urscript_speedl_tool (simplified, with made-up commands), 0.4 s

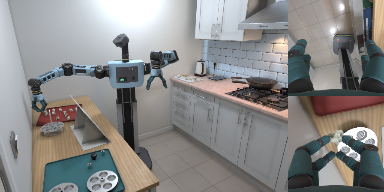R -837 593 1423, 0 100 0, 99 0 15, 21, tips 19 -19 131, 19 19 131, -19 8 128, -19 -9 128. L 81 403 1348, 0 100 0, -98 0 -20, 112, tips 19 66 131, 19 -66 131, -19 -66 131, -19 66 131. Base. Camera 760, -1 33 94, 100 3 0

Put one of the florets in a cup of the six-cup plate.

right: speedl(in_tool([-0.180, 0.122, 0.073, 0.01, 0.01, 1.29]), a=5)
right: rq_move(240)
right: set_thumb([0.000, 0.000, 0.000])
right: set_index([0.000, 0.000, 0.000])
right: set_middle([0.000, 0.000, 0.000])
right: set_ring([0.000, 0.000, 0.000])
left: speedl(in_tool([0.000, 0.000, 0.000, 0.00, 0.00, 0.00]), a=5)
left: rq_move(0)
left: set_thumb([0.000, 0.000, 0.000])
left: set_index([0.000, 0.000, 0.000])
left: set_middle([0.000, 0.000, 0.000])
left: set_ring([0.000, 0.000, 0.000])
set_base([0.000, 0.000, 0.000])
